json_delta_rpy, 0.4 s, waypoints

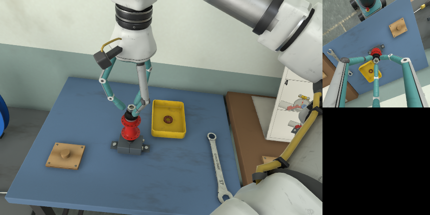R 460 -153 165, 0 0 -100, 87 50 0, 26, tips 0 -19 199, 17 9 199, -17 9 199. Camera 86 -187 554, 70 -6 -71, 2 -99 11

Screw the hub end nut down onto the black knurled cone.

{"arm": {"position": {"x": 0.0, "y": -0.4, "z": -0.3}, "rotation": {"roll": 0.1, "pitch": 0.1, "yaw": -17.1}, "grip": 0.07, "thumb": {"thumb_x": 0.0, "thumb_y": 7.1, "thumb_z": 0.0}, "index": {"index_x": -6.7, "index_y": -3.5, "index_z": 0.0}, "middle": {"middle_x": 6.8, "middle_y": -3.5, "middle_z": 0.0}}}
